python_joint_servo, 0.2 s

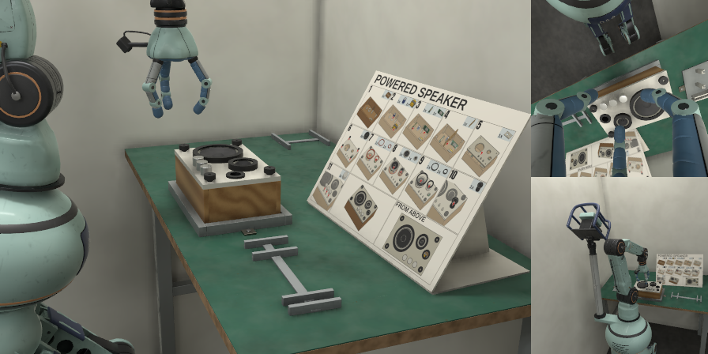R joints 13 -22 136 3 56 -49, 225 -54 214, 0 -1 -100, 82 57 0, 70, tips 0 -43 146, 37 21 147, -37 22 146. Torso joints 209. Base. Camera -30 -1246 481, 33 89 -32, 94 -34 0
arm.servo_j([0.235, -0.386, 2.373, 0.044, 0.979, -0.864])
arm.gripper.move(0.070)
arm.move_thumb(0.000, -0.043, 0.146)
arm.move_index(0.037, 0.021, 0.147)
arm.move_middle(-0.037, 0.022, 0.146)
torso.move(0.209)
base.move(0.000, 0.000, 0.000)

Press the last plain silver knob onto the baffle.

finish()
